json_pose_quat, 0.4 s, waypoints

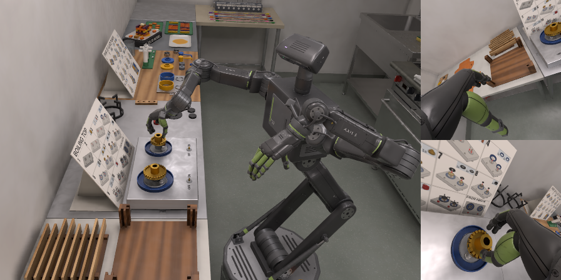R 553 -216 148, 0 -6 -100, 67 -74 4, 44, tips 15 18 124, 24 76 125, 6 76 126, -10 41 63, -21 39 58. L 333 375 353, 0 0 -100, -100 0 0, 96, tips 15 12 123, 21 -106 124, 4 -106 125, -13 -107 122, -28 -104 102. Base. Camera 827 1192 1060, -29 -78 -55, -95 31 5
{"right": {"position": [0.553, -0.216, 0.148], "rotation": [0.027, 0.934, 0.356, -0.012], "gripper": 0.044, "thumb": [0.015, 0.018, 0.124], "index": [0.024, 0.076, 0.125], "middle": [0.006, 0.076, 0.126], "ring": [-0.010, 0.041, 0.063], "little": [-0.021, 0.039, 0.058]}, "left": {"position": [0.333, 0.375, 0.353], "rotation": [0.001, 0.707, -0.707, 0.000], "gripper": 0.096, "thumb": [0.015, 0.012, 0.123], "index": [0.021, -0.106, 0.124], "middle": [0.004, -0.106, 0.125], "ring": [-0.013, -0.107, 0.122], "little": [-0.028, -0.104, 0.102]}, "base": [0.000, 0.000, 0.000]}

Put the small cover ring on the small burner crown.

{"right": {"position": [0.488, -0.340, 0.160], "rotation": [0.010, 0.934, 0.357, -0.007], "gripper": 0.053, "thumb": [0.015, 0.013, 0.124], "index": [0.024, 0.081, 0.125], "middle": [0.007, 0.081, 0.125], "ring": [-0.010, 0.040, 0.066], "little": [-0.021, 0.040, 0.060]}, "left": {"position": [0.333, 0.374, 0.354]}}
